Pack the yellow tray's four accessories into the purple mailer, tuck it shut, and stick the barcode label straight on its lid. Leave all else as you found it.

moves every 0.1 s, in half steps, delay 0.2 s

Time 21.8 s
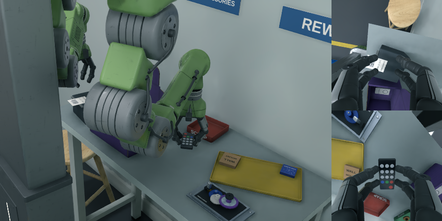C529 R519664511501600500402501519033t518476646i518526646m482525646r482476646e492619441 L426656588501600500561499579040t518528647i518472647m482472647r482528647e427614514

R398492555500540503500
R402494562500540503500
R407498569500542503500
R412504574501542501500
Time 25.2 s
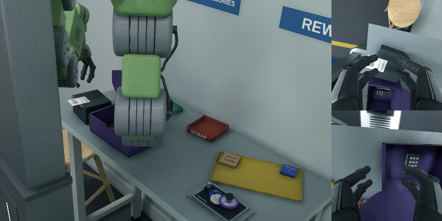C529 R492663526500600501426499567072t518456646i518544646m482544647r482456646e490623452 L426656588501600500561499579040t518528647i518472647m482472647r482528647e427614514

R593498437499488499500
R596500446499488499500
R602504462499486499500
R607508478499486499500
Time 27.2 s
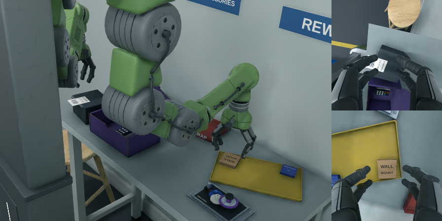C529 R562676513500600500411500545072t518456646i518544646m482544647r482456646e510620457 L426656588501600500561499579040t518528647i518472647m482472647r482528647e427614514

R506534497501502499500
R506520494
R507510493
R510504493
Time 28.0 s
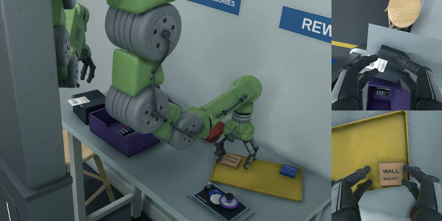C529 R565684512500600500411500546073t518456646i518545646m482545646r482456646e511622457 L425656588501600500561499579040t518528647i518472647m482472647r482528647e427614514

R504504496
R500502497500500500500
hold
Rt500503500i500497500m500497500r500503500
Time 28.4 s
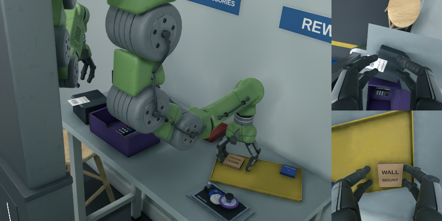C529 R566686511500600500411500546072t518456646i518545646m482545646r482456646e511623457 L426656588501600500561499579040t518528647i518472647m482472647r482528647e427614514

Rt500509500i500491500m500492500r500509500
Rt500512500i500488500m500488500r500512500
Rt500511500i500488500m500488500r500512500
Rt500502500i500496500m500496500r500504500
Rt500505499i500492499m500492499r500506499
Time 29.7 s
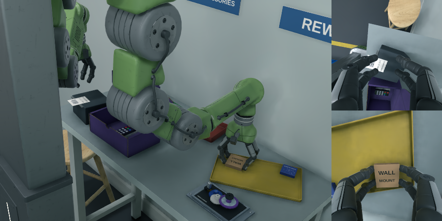C529 R566685511500600500411500546052t518467646i518534647m482535647r482467646e512622457 L426656588501600500561499579040t518528647i518472647m482472647r482528647e427614514

R438430496500504500500
R409446494500508500500
R390464494499512501500
R384476497499514501500
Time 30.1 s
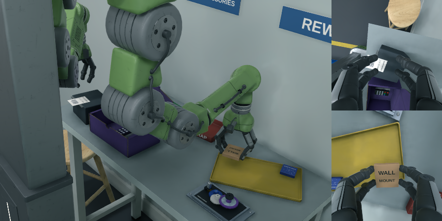C529 R558673511500600501412500547052t518467646i518534647m482535647r482467646e505621452 L426656588500600500561499579040t518528647i518472647m482472647r482528647e427614514

R383482501499514501500
R383484504500514503500
R381482503500514503500
R383480504500514503500
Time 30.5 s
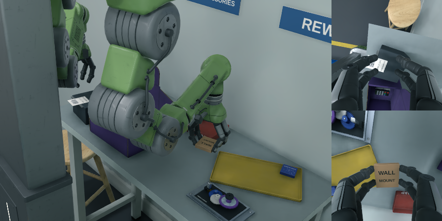C529 R535668511501600500417501555052t518467646i518534647m482535647r482467646e495622445 L425656588501600500561499579040t518528647i518472647m482472647r482528647e427614514

R386482518500514503500
R389486538500516503500
R397490556500516503500
R402492567500514503500
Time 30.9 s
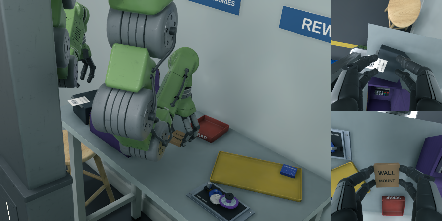C529 R511664513501600500423500564052t518467646i518534647m482535647r482467646e492622443 L425656588501600500561499579040t518528647i518472647m482472647r482528647e427614514

R407494574501512501500
R411498578501510501500
R414506578501506501500e480492575 Le500502500
R415516577
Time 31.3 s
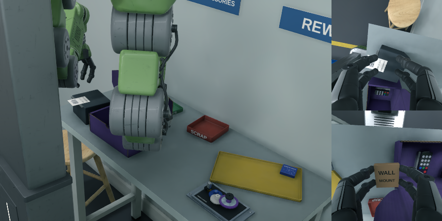C529 R492663528501600500429501571052t518467646i518534647m482535647r482467646e490622456 L426656588500600500561499579040t518528647i518472647m482472647r482528647e427614514

R424536568
R436552558
R460560536
R481556517
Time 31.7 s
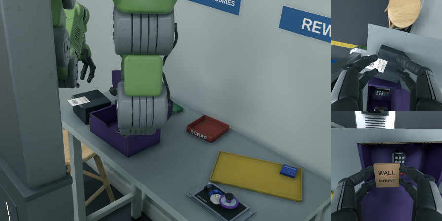C529 R476669543501600499431501572052t518467646i518534647m482535647r482467646e485622470 L425656589501600500561499579040t518528647i518472647m482472647r482528647e427614514

R493540504
R497520500t500506499i500491498m500491498r500508498
Rt500502500i500497500m500497500r500503500
R500502497t500499500i500501500m500501500r500499500
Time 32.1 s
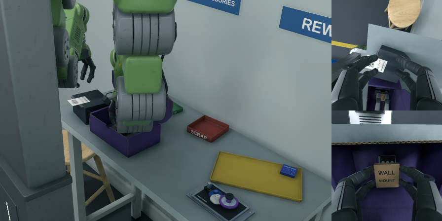C529 R472678547500600500431500572052t518467646i518534647m482535647r482467646e484624471 L426656588501600500561499579040t518528647i518472647m482472647r482528647e427614514

Rt500499500i500501500m500501500r500499500
Rt500498500i500502500m500502500r500498500
Rt500498500i500502500m500502500r500498500
Rt500496500i500504500m500504500r500495500
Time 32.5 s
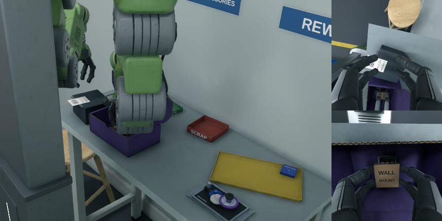C529 R472679547500600500431500572055t518465647i518536647m482537647r482465647e484624471 L425656588501600500561499579040t518528647i518472647m482472647r482528647e427614514

Rt500496500m500503500
hold
hold
hold
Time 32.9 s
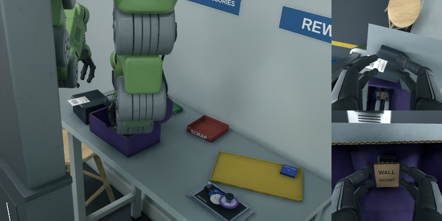C529 R472679547500600500431500572063t518460647i518540647m482540647r482461647e484624471 L426656588501600500561499579040t518528647i518472647m482472647r482528647e427614514

hold
R507462490
R517430480
R536420457
R555434434499498501500
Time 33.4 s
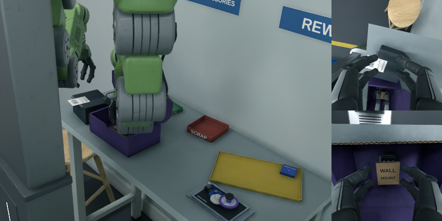C529 R473672545500600501431499572064t518460647i518540647m482540647r482460647e485623470 L425656589501600500561499579040t518528647i518472647m482472647r482528647e427614514

R570454421497494500500
R579472418499492499500
R584488418499492499500
R590498420499490499500
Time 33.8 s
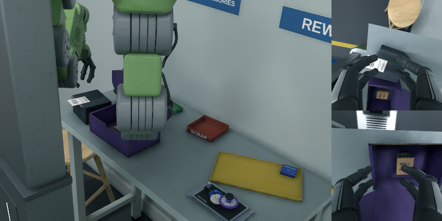C529 R487662531500600501428499570064t518460647i518540647m482540647r482460647e489622457 L426656588501600500561499579040t518528647i518472647m482472647r482528647e427614514

R596504426499490499500
R600508433499490499500
R605510443499490499500
R608510451499490499500
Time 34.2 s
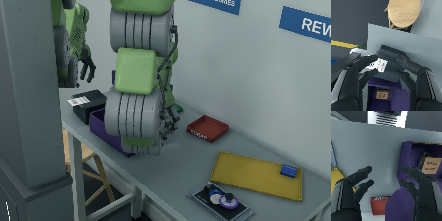C529 R506662516499600501424499565064t518460647i518540647m482540647r482460647e492622444 L425656588501600500561499579040t518528647i518472647m482472647r482528647e427614514

R612510461497492497500
R615512466497492497500
R617510473499490499500
R618508478500490497500
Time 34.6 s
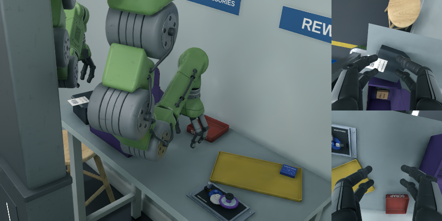C529 R531665508499600500419499559064t518460647i518540647m482540647r482460647e494622442 L425656588501600500561499579040t518528647i518472647m482472647r482528647e427614514

R618506480500490497500
R618504483500490497500
R620502487499490499500
R620502490499490499500
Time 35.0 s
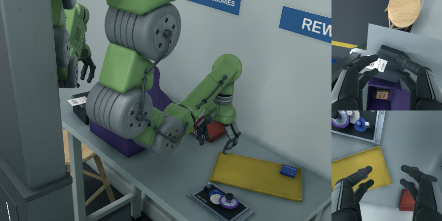C529 R552666505499600500416499554064t518460647i518540647m482540647r482460647e502620449 L426656588501600500561499579040t518528647i518472647m482472647r482528647e427614514

R619500492501490499500
R619500492501492499500
R617500493500492497500
R617504493500492497500
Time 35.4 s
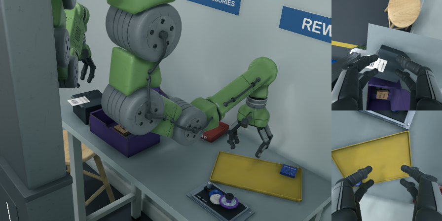C529 R577667503499600500412499548064t518460647i518540647m482540647r482460647e518616457 L426656588501600500561499579040t518528647i518472647m482472647r482528647e427614514

R616510495500494497500
R609518493e581458522 Le500502500
R580532494503498497500
R549542495
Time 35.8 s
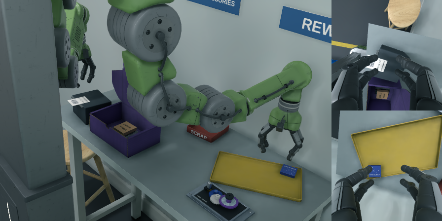C529 R600669502499600499410499544064t518460647i518540647m482540647r482460647e535609463 L426656588501600501561499579040t518528647i518472647m482472647r482528647e427614514

R523532497
hold
hold
hold
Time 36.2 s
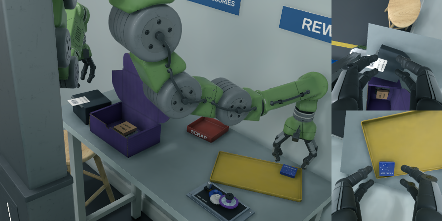C529 R607675502499600500410499544064t518460647i518540647m482540647r482460647e540607464 L426656588501600501561499579040t518528647i518472647m482472647r482528647e427615514

R496516490499506499500t500503500i500497500m500497500r500503500
R494532480499510499500t500502500
R491540480t500506499i500491499m500491499r500509499
R491532489t500501500i500499500m500499500r500501500
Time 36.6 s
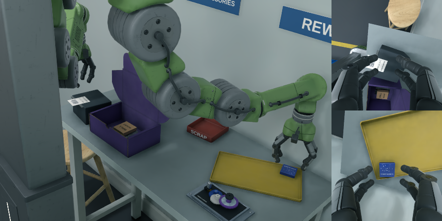C529 R606680499500600500412500547060t518462647i518538647m482538647r482463647e539609463 L426656588501600500561499579040t518528647i518472647m482472647r482528647e427615514

R491522495t500505500i500495500m500495500r500505500
R493516499t500500501i500501500m500501500r500499500
R493512499i500501500r500499500
R490508499
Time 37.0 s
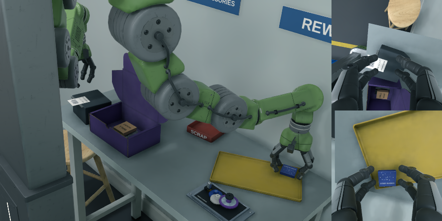C529 R605684499500600500412500548053t518465647i518534646m482534646r482466646e538611462 L426656588501600500561499579040t518528647i518472647m482472647r482528647e427615514

R491506497
R494504497
hold
hold
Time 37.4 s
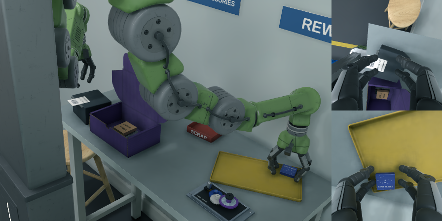C529 R604686499500600500412500547055t518465647i518535646m482535646r482465646e537612461 L426656588501600500561499579040t518528647i518472647m482472647r482528647e427615514

Rt500504499i500497500m500497500r500502500
Rt500509499i500492500m500492500r500508500
Rt500512499i500488500m500488500r500512500
Rt500510500i500489500m500489500r500511500
Rt500500499i500498499m500496499r500503499
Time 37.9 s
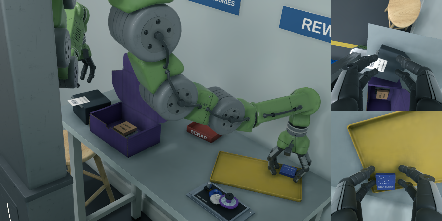C529 R604686499500600500412500547040t518473646i518529646m482530647r482470647e537612461 L426656588501600500561499579040t518528647i518472647m482472647r482528647e427615514

Rt500500499i500496498m500491497r500508497
Rt500503498i500493497m500487496r500513496
hold
Ri500496499
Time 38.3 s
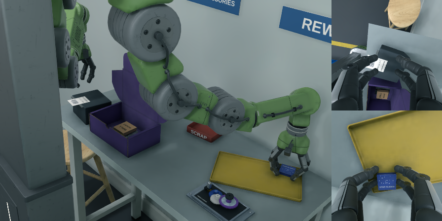C529 R604686499500600500412500547031t518476645i518523645m482529646r482470646e537612461 L426656588501600500561499579040t518528647i518472647m482472647r482528647e427615514

Rr500512497
hold
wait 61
R497492500
R497480500
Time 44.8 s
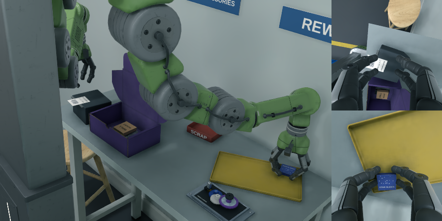C529 R604686499500600500412500547022t518479644i518518644m482529646r482470646e537612461 L426656588501600500561499579040t518528647i518472647m482472647r482528647e427615514

R492452500
R480430500
R449428504501502501500
R420442506
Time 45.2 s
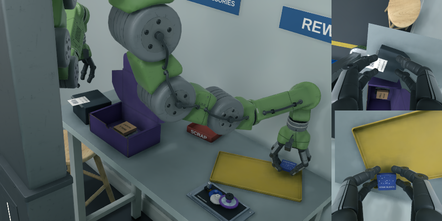C529 R602677499501600500412501548022t518479644i518518644m482529646r482470646e535612461 L426656588500600500561499579040t518528647i518472647m482472647r482528647e427615514

R395462508499504501500
R388476510499506501500
R386486510499508501500
R386490510500508503500
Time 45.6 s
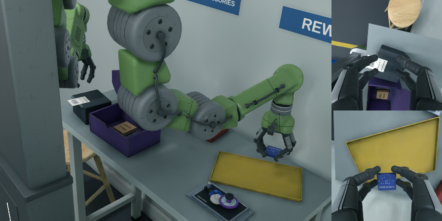C529 R584668501501600500413501550022t518479644i518518644m482529646r482470646e521616457 L425656588501600500561499579040t518528647i518472647m482472647r482528647e427615514

R386494510500508503500
R386494510500508503500
R383494510499508501500
R384494511499508501500
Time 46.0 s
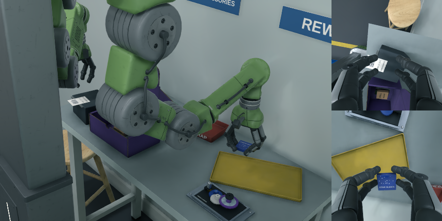C529 R558666503501600501417500556022t518479644i518518644m482529646r482470646e506620450 L426656588500600500561499579040t518528647i518472647m482472647r482528647e427615514

R386494512500508503500
R386494515500508503500
R386494518500506503500
R387496519500506503500
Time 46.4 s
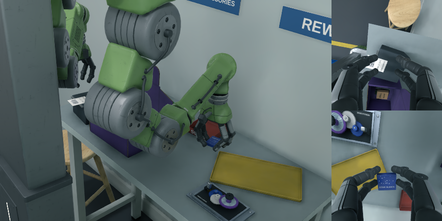C529 R535665506501600500420501560022t518479644i518518644m482529646r482470646e496621444 L426656588501600500561499579040t518528647i518472647m482472647r482528647e427615514

R389496524500508503500
R389496529500508503500
R390494536500508503500
R395492543501508501500
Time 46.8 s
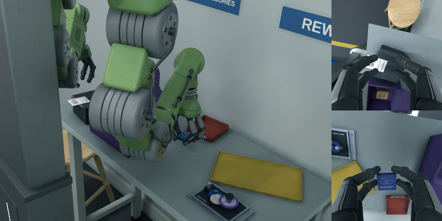C529 R515664511501600500423500564022t518479644i518518644m482529646r482470646e492623441 L426656588501600500561499579040t518528647i518472647m482472647r482528647e427615514

R398490552501508501500
R401490557500508503500
R405488564500508503500
R408490567501508501500
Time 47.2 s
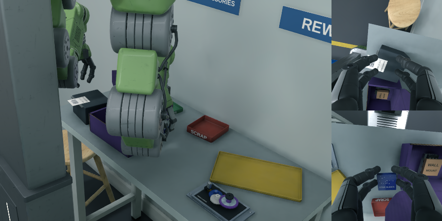C529 R494662522501600500427501568022t518479644i518518644m482529646r482470646e491623449 L426656588501600500561499579040t518528647i518472647m482472647r482528647e427615514

R411496570501506501500
R417508570501506501500
R428530561
R443552548
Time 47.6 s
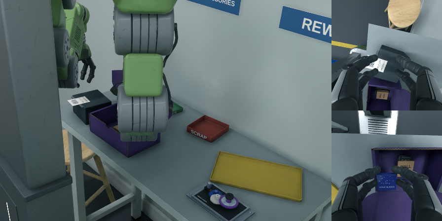C529 R477662536501600500430501572022t518479644i518518644m482529646r482470646e486622463 L425656588501600500561499579040t518528647i518472647m482472647r482528647e427615514

R464560529
R482556513
R496538502
R500522497501500501500m500488497
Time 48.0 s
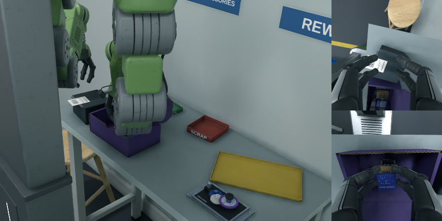C529 R468673544501600500431501572022t518479644i518518644m482529646r482470646e483625470 L425656589501600500561499579040t518528647i518472647m482472647r482528647e427615514

Rt500496501i500504501m500492498r500508498
Rt500490502i500512503m500501500r500500499
Rt500486502i500517503m500506500r500495500
Rm500507501r500494501
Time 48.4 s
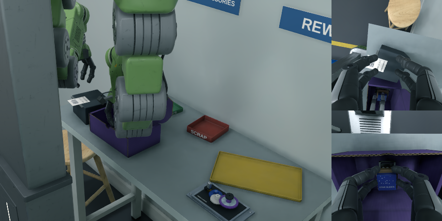C529 R468676544500600500431500572031t518475645i518522645m482530646r482470646e483626469 L426656588501600500561499579040t518528647i518472647m482472647r482528647e427615514

hold
Rm500502500
hold
hold
hold
